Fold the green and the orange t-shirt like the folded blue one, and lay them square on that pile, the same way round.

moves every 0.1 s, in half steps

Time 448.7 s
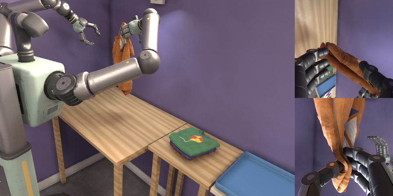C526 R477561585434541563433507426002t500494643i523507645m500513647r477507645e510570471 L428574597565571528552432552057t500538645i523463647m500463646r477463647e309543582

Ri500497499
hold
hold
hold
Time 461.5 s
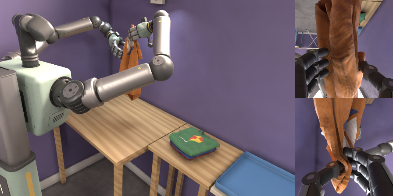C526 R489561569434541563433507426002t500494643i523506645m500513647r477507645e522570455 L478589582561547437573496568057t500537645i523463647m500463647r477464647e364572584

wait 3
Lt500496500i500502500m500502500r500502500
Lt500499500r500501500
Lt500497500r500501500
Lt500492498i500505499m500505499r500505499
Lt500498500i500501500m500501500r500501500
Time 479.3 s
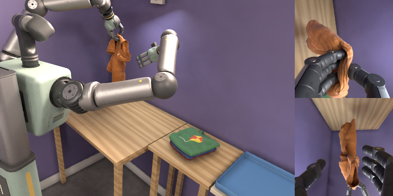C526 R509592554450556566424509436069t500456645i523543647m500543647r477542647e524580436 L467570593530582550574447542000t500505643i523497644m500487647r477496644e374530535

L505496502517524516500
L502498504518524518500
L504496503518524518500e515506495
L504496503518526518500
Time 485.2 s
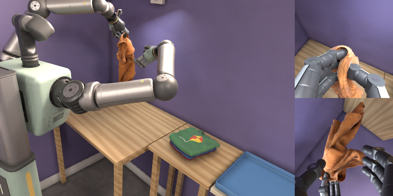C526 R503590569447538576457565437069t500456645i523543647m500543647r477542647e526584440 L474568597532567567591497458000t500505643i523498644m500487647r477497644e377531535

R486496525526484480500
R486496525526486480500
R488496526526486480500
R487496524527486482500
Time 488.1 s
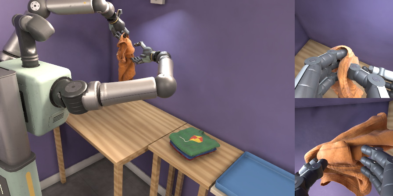C526 R494590590431504572503600497062t500460645i523540647m500540647r477540647e528590458 L474568597532567567591497458000t500505643i523498644m500487647r477497644e377531535

R489508501521500519500t500501500m500499500r500499500
R487508502521500521500t500503500i500499500m500499500r500498500
R486506503521500521500t500509499i500495500m500495500r500495500
R486506503521498519500t500502500i500497500m500497500r500497500
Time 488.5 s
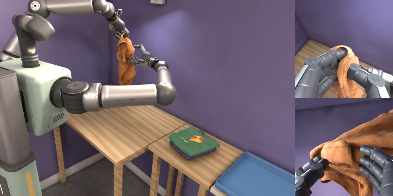C526 R492591590432483571489599512057t500463645i523538647m500538647r477538647e528600460 L474568597532567567591497458000t500505643i523498644m500487647r477497644e377531535

R488508504518500518500t500503500
R489506505516500514500t500499500i500499500m500499500r500499500
R487502504513500512500t500499500i500498500m500498500r500498500
R487502506508500507500
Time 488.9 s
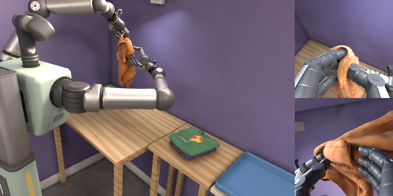C526 R490592592434468568478595523053t500465645i523536647m500536647r477535647e528608464 L474568597532567567591497459000t500505643i523498644m500487647r477497644e377531535

R486498507
R487496509
R487492509i500499500m500499500
R485492510
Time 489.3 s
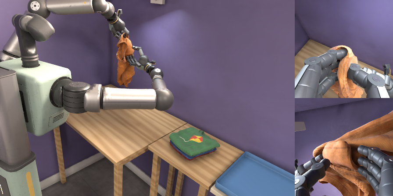C526 R488592594435466568477594525052t500465645i523535647m500534647r477534647e527608467 L474568597532567567591497458000t500505643i523498644m500487647r477497644e377531535

R484492513
R484492513
R486492512t500501500i500499500m500499500r500499500
R487492509
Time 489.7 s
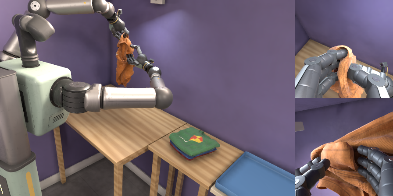C526 R485591597435466568477594524052t500465645i523534647m500534647r477534647e527608469 L474568597532567567591497459000t500505643i523498644m500487647r477497644e377531535

R489492505
R490494503
R494496501
hold
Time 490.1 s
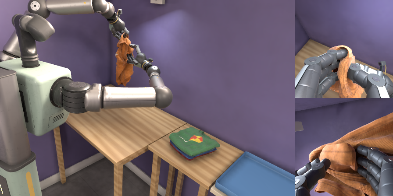C526 R484590598435466568477594524051t500465645i523533647m500533647r477534647e527608470 L474568597532567567591497459000t500505643i523498644m500487647r477497644e377531535

Rt500502500i500498500m500498500r500498500
Rm500499500
Rt500508499i500495499m500496499r500495499
Rt500501500i500499500m500499500r500499500
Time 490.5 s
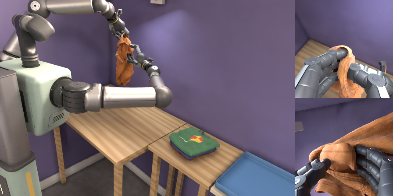C526 R484590598435466568477594524047t500467645i523531647m500532647r477532647e527608470 L474568597532567567591497458000t500505643i523498644m500487647r477497644e377531535

Rt500506499i500496499m500496499r500496499
Rt500512497i500493499m500493499r500493499
Rt500518495i500489498m500489498r500489498
Rt500516495i500490498m500490498r500490498
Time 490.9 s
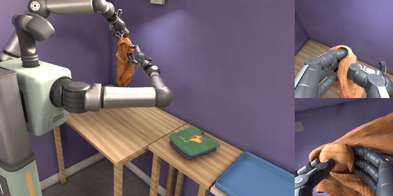C526 R484590598435466568477594524030t500478643i523525646m500526645r477525646e527608470 L474568597532567567591497458000t500505643i523498644m500487647r477497644e377531535

Rt500511497i500492499m500492499r500492499
Rt500503500m500496500r500496500
Rt500499502i500498501m500498501
Rt500496503r500500501
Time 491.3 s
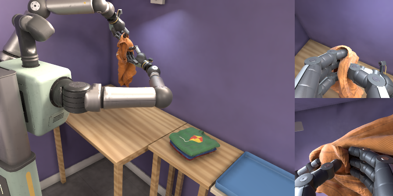C526 R484590598435466568477594524015t500486641i523518645m500519645r477518645e527608470 L474568597532567567591497458000t500505643i523498644m500487647r477497644e377531535

Rt500498502m500499501r500499501
Rt500500501i500498500m500498500r500498500
Rt500503500m500497500r500497500
Rt500509498i500494499m500494499r500494499
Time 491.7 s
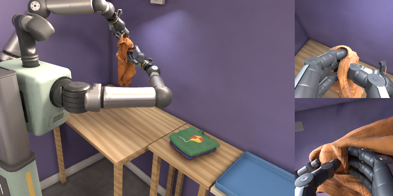C526 R484590598435466568477594524013t500486642i523516645m500517645r477516645e527608470 L474568597532567567591497459000t500505643i523498644m500487647r477497644e377531535

Rt500512495i500493498m500493498r500493498
Rt500511496i500493498m500493498r500493498
Rt500509497i500494499m500494499r500494499
Ri500495499m500495499r500495499
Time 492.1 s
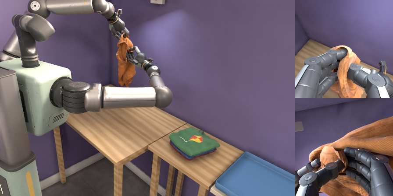C526 R484590598435466568477594524000t500494640i523509644m500512645r477509644e527608470 L474568597532567567591497458000t500505643i523498644m500487647r477497644e377531535

Rt500506498m500494499
Rt500506498i500497500m500493499r500497500
Rt500507497i500497500m500492498r500497500
hold
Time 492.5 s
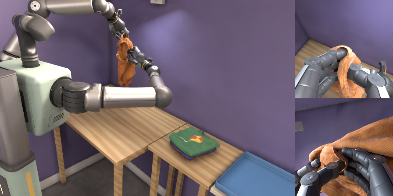C526 R484590598435466568477594524000t500495641i523505643m500513646r477506644e527608470 L474568597532567567591497458000t500505643i523498644m500487647r477497644e377531535

Rt500508496i500497499m500491497r500497499
Rm500490497
Rt500508497i500498500
hold
Rr500499500
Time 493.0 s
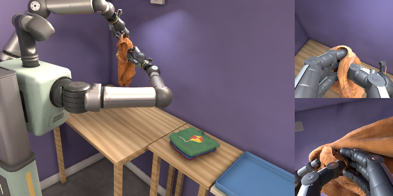C526 R484590598435466568477594524000t500496641i523503643m500513646r477504643e527608470 L474568597532567567591497458000t500505643i523498644m500487647r477497644e377531535

Rt500509496i500499500m500489496r500498500
Rm500488496
Ri500499500
Ri500498500r500498500
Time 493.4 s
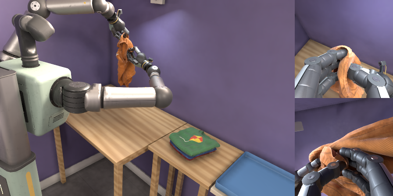C526 R484590598435466568477594524000t500496641i523502643m500513647r477502643e527608470 L474568597532567567591497458000t500505643i523498644m500487647r477497644e377531535

Rm500487496
hold
Rt500510496
Rt500510495m500487496r500499500
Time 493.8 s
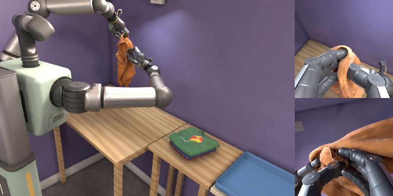C526 R484590598435466568477594524000t500496642i523500643m500513647r477501643e527608470 L474568597532567567591497458000t500505643i523498644m500487647r477497644e377531535

Ri500499500
Rt500511494m500485495r500498499
Ri500498500
hold
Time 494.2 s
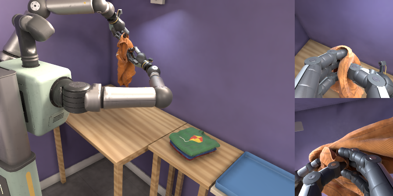C526 R484590598435466568477594524000t500497642i523500643m500514648r477500643e527608470 L474568597532567567591497459000t500505643i523498644m500487647r477497644e377531535

Rr500499500
Ri500499499
hold
hold
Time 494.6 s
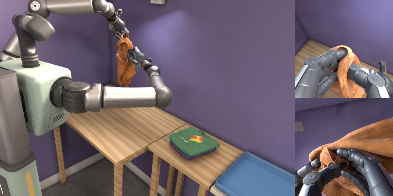C526 R484590598435466568477594524000t500497642i523498643m500514648r477499643e527608470 L474568597532567567591497458000t500505643i523498644m500487647r477497644e377531535

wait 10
R499500498
R501504497
R502506495
R502508495
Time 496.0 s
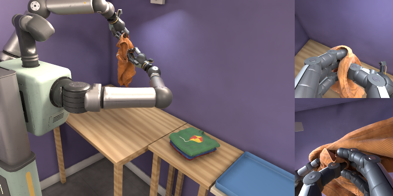C526 R485591597435466568477594524000t500497642i523498642m500514648r477499643e527608470 L474568597532567567591497458000t500505643i523498644m500487647r477497644e377531535

R502510495
R504512496e502500504
R506512495
R506512495
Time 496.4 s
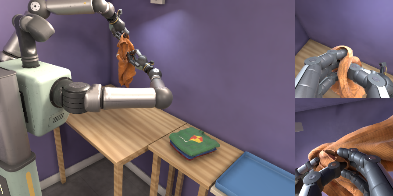C526 R487594596435466568477594524000t500497642i523498642m500514648r477499643e527608470 L474569597532567567591497458000t500505643i523498644m500487647r477497644e377532534

R506512495
R506512495
R506512495
R504514496
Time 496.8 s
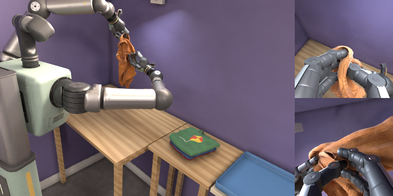C526 R489597595435466568477594525000t500497642i523498642m500514648r477499643e527610469 L474569597532567567591497458000t500505643i523498644m500487647r477497644e377532534

R504512496
R504510496
R503510496
R501508497
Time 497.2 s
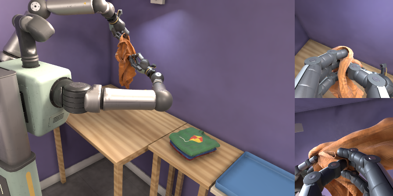C526 R490599595435466567477594525000t500497642i523498642m500513648r477499643e527611469 L474569597532567566591497458000t500505643i523498644m500488647r477497644e377532535

R501508497m500485494
hold
hold
hold
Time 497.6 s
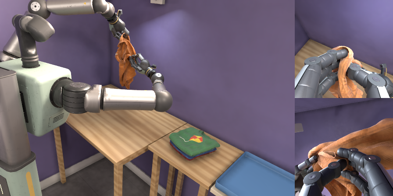C526 R490599595435466567477594525000t500497642i523498642m500513648r477499643e527611469 L474569597532567566591497458000t500506643i523498644m500488647r477497644e377532535

hold
hold
hold
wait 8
R499504498
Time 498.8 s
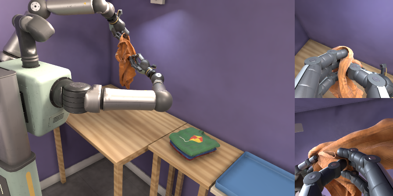C526 R490599595435466567477594525000t500497642i523498642m500513648r477499643e527611469 L474569597532567566591497458000t500506643i523498644m500488647r477497644e377532535

R501506497
R502510499
R504512498 L495494498502500499500r500501500
R504512498m500485494r500499500 Lt500490495
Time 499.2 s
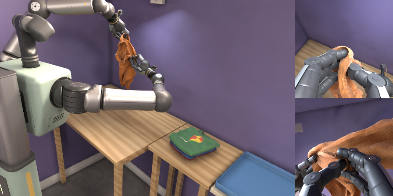C526 R491600595434466567476594525000t500497642i523498642m500513648r477499643e527612469 L474569597533567567591497458000t500506643i523498644m500488647r477497644e377532535

R504512500 Li500501500
R504510498 Lm500511496
R499502498
hold
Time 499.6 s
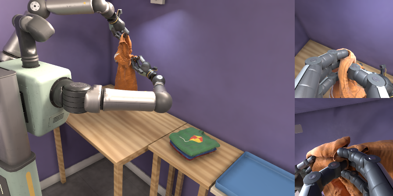C526 R492603595435466568477594524000t500497642i523498642m500513648r477498643e527613469 L474568597533567567591497458000t500505643i523498644m500488647r477497644e377532534

hold
hold
hold
hold
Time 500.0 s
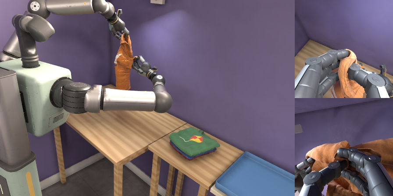C526 R492603595435466568477594524000t500497642i523498642m500513648r477498643e527613469 L474568597533567567591497458000t500505643i523498644m500488647r477497644e377532534

hold
hold
hold
hold
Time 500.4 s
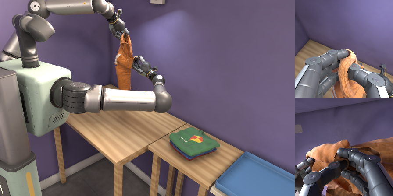C526 R492602595435466568477594524000t500497642i523498642m500513648r477498643e527613469 L474568597533567567591497458000t500505643i523498644m500488647r477497644e377532534

hold
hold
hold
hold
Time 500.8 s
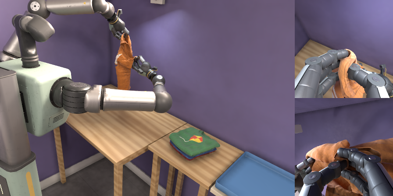C526 R492602595435466568477594524000t500497642i523498642m500513648r477498643e527613469 L474568597533567567591497458000t500505643i523498644m500488647r477497644e377532534

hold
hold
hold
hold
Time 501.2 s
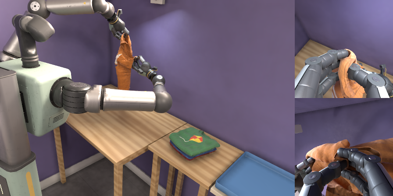C526 R492602595435466568477594524000t500497642i523498642m500513648r477498643e527613469 L474568597533567567591497458000t500505643i523498644m500488647r477497644e377532534

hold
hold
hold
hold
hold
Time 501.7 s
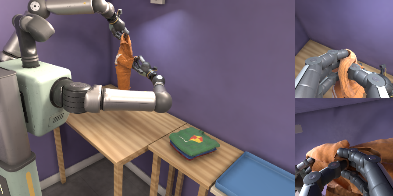C526 R492602595435466568477594524000t500497642i523498642m500513648r477498643e527613469 L474568597533567567591497458000t500505643i523498644m500488647r477497644e377532534

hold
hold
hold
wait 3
R498498496 L495498498499498498500
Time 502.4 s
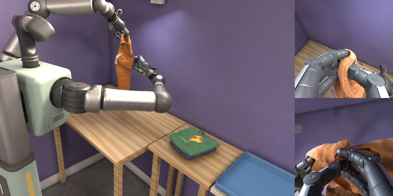C526 R492602595435466568477594524000t500497642i523498642m500513648r477498643e527613469 L474568597533567567591497458000t500505643i523498644m500488647r477497644e377532534

R501498493500502500500 L495498498496496497500
R504498491499504498500 L495498498496496496500
R508496489496504497500 L494498496496494496500
R509496487496506497500 L492498497495492494500
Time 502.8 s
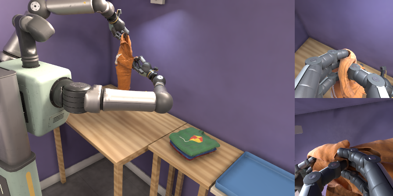C526 R494603593436468570478595524000t500498642i523498642m500513648r477498643e527612466 L473568597532568566592494462000t500505643i523498644m500488647r477497644e377532535

R508496485499506498500 L492498497494492492500
R510496484498506496500 L490498498492490493500
R513496485496508497500 L490498498491488491500
R515496481496508497500 L492498497490486489500
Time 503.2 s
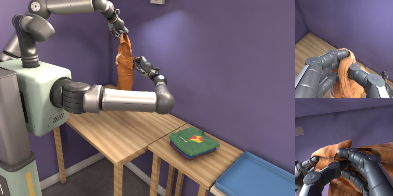C526 R497602590439470573481595523000t500498642i523498642m500513648r477498643e528610460 L472568596531570565594486469000t500505643i523498644m500488647r477497644e377532535

R515498481496508497500 L491496496490486489500
R515496481496508497500 L491498496490486489500
R514496479496508496500 L489498496489484487500
R516496479496508496500 L487498497487482487500
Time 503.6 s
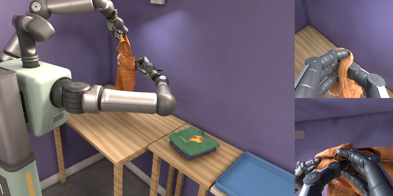C526 R501602586443474578484596521000t500498642i523498642m500513648r477498643e529608454 L471568596530572563595476482000t500505643i523498644m500488647r477497644e378533536

R516496479496510497500 L489496496487482487500e505500502
R514496479496510497500 L489496496487482487500r500501499e504496496
R514496479496508497500 L489496496486480485500e504500498
R514496479496508497500 L489498496486480485500e504504503
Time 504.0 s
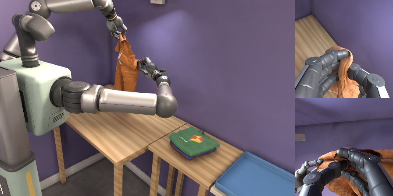C526 R505602582448477582488597520000t500498642i523498642m500513648r477498643e529606446 L470568595529575559594465498000t500505643i523498644m500488647r477498644e378532536

R513496482496508497500 L489498496486480485500r500501500e501502502
R513496482496510497500 L487498497486480485500
R513496480496510497500 L487496496486480485500e499502503
R510494479496508497500 L487496496483480484500m500512496e499502503
